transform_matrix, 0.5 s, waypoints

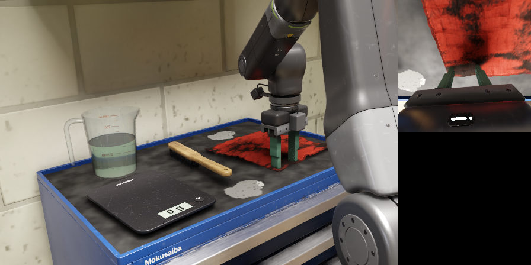R 476 -162 14, 0 0 -100, 24 -97 0, 50. Camera -206 386 343, 86 -42 -28, -45 -89 -6
matrix: 0.971 0.238 -0.002 0.476 0.238 -0.971 0.001 -0.162 -0.002 -0.002 -1.000 0.014; gripper: 0.050

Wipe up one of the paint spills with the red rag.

matrix: 0.971 0.238 -0.002 0.475 0.238 -0.971 0.000 -0.159 -0.002 -0.001 -1.000 0.012; gripper: 0.031
